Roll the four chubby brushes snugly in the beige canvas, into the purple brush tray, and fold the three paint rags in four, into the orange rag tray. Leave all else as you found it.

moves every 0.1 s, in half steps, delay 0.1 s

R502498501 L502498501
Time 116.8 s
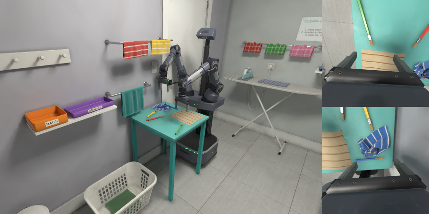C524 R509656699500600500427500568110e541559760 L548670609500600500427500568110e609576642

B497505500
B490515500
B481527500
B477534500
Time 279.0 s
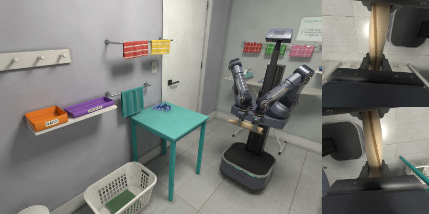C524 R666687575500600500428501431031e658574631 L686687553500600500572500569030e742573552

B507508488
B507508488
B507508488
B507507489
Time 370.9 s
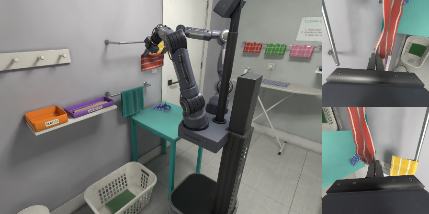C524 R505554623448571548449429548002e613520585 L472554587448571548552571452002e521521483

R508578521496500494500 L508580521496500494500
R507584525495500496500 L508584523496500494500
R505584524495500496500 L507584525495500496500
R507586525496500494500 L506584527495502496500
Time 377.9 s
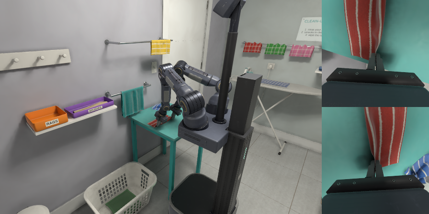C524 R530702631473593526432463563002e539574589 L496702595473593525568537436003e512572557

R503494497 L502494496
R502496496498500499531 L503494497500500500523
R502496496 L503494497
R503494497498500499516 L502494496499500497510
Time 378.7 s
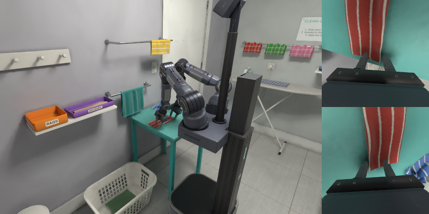C524 R531699630475594522431467564044e543569593 L497699595475594523568534435044e514569557

R502464496488500486500 L502464496490498487500e433484454
R502460496487500486500 L503462497487500486500e416494442
R502466501491500490500 L503468497488502488500
R501480503
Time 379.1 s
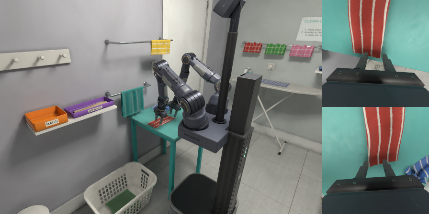C524 R531692630484597515429478567044e557561608 L497692595483597515571523434044e503566549

L502496496499500497500
hold
hold
hold
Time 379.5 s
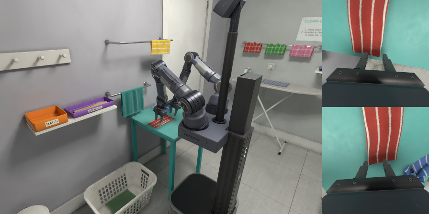C524 R531691631485598515428479567044e563559613 L497691594485598514572520433044e499567546

hold
R503500497
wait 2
L502498501500498500500
R504492502498500499500 L503494503501484498500
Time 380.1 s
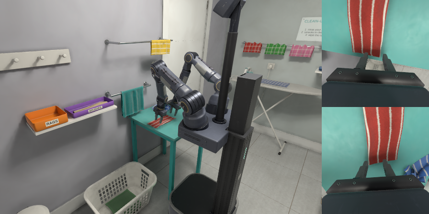C524 R531691630485598515428479567044e562559613 L497691595485598514572520434044e499567546

R509484504497500497500 L505488509502470496500
R514476508497500497500 L507484514500464496500
R516472509497500497500 L507484518501462494500
R517470512497500497500 L509484519501462494500
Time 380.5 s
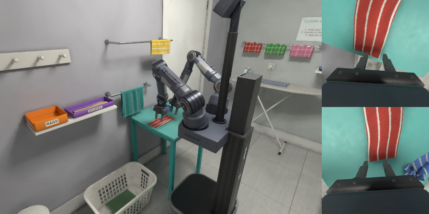C524 R533687632487598512428482567044e570557618 L498689598485598510586518453044e501566547

R519468512497500497500 L509482524501462494500
R519466512497500497500 L510484526500462496500
R519464512497500497500 L510486528500462496500
R520460513497500497500 L511488531501462494500
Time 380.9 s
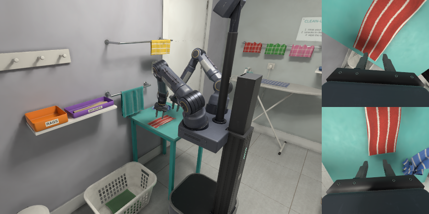C524 R536681635489599511428485567044e578554621 L500686602486599507596515476044e502567548

R522460514497500497500 L509490534501462494500
R522460514497500497500 L509494534501462494500
R523458517497500497500 L510498537501462494500
R522456516496500498500 L509504534500464496500
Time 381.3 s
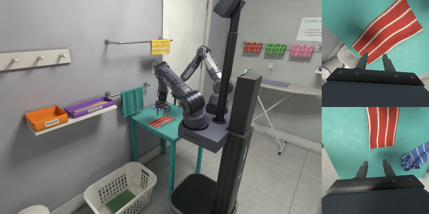C524 R542671639492599508427488568044e590549623 L502684611490599503599510508044e505571553

R522456516496500498500 L509510534502462496500
R522458516497500497500 L509516530502462494500
R522458516497500497500 L507520525501462494500
R522458516497500497500 L503524519501464494500
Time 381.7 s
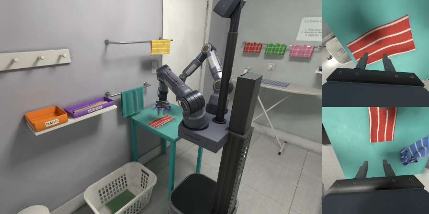C524 R546662643494600505427492568044e599545622 L504688618494600501593506535044e509578557

R522458514497500497500 L503526514502464494500
R520460513497500497500 L503526508502462496500
R519460512497500497500 L503526503500462496500
R519464512497500497500 L504522502501462494500
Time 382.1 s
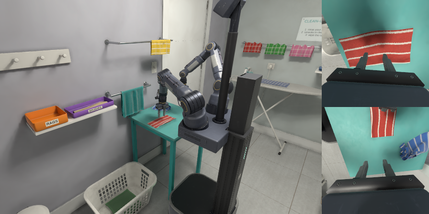C524 R550655646496600503427494568044e604542621 L505693621496600500582503557044e510584560

R517466512497500497500 L500520500501464494500
R515470511 L501522498502478496500
R514472508497500497500 L501528498
R513476506497500497500 L501532498
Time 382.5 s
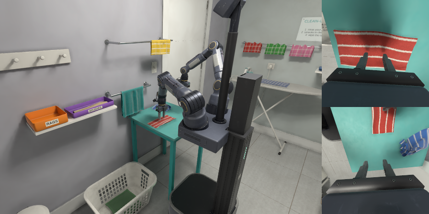C524 R554648649498600501427497568044e609540619 L505698621500600500569500573044e510589561

R511480505497500497500 L499532497
R506488502499500497500 L499520497
R503494499 L501510498
L501506498
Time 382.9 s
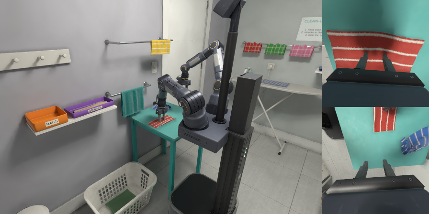C524 R556645650500600500427500568044e610539618 L505704621500600500569500572044e510594562

L502506496
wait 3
R499498497
hold
R499498497
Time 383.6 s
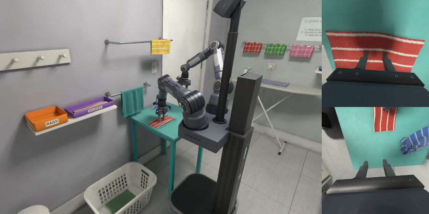C524 R556645650500600500427500568044e610539618 L505704621500600500569500572044e510594562

R499498497
hold
hold
L502504496500500500494
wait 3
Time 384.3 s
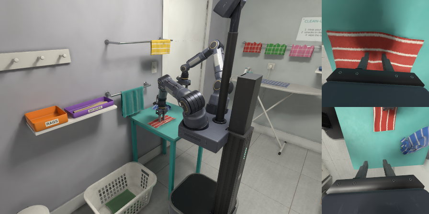C524 R556645650500600500427500568044e610539618 L505704621500600500569500572038e510594562

L502502496500500500495
hold
hold
hold
L502504496500500500495
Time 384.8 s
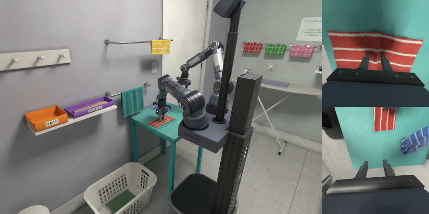C524 R555645650500600500427500568044e610539618 L505704621500600500569500572033e511594562

hold
hold
hold
L502504496500500500494
hold
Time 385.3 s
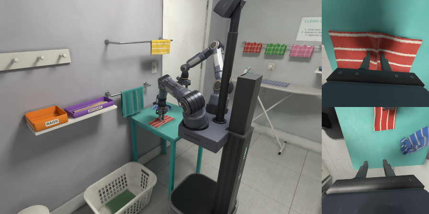C524 R556645650500600500427500568044e610539618 L505704621500600500569500572023e511594562

hold
hold
L502504496501500498495
hold
hold
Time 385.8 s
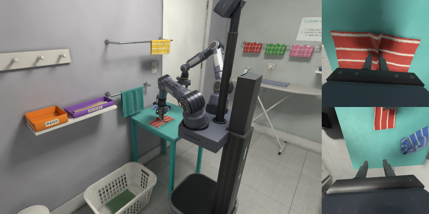C524 R556645650500600500427500568044e610539618 L505704621500600500569500573018e511594562

hold
L502504496500502500495
hold
hold
hold
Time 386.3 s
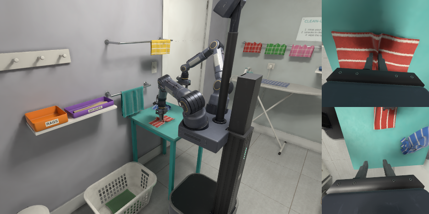C524 R556645650500600500427500568044e610539618 L505704621500600500569500572014e510594562

L502504496498500499495
hold
L502504494500500500497
hold
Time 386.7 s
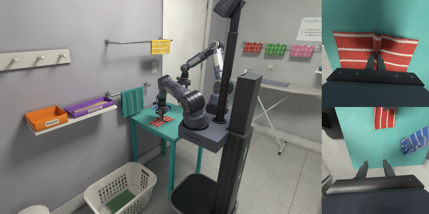C524 R556645650500600500427500568044e610539618 L505704621500600500569500572004e511595562

L502504496500500500497
hold
hold
L502504494500500500504
hold
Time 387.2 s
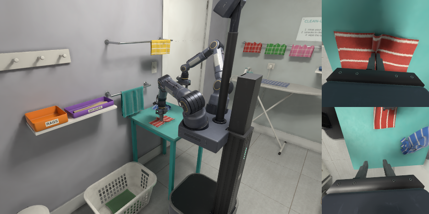C524 R556645650500600500427500568044e610539618 L505704621500600500569500572003e511595562

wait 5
L502496496
L502488496
L502482496
L502478496
